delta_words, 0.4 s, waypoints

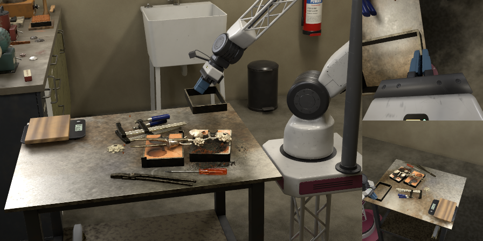R 41 679 2021, -60 79 -8, -15 -1 99, 5. Camera 752, -2 37 93, 100 5 0

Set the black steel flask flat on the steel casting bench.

R left 80 up 47 near 72 tipnear 1 ccw 3 close 5
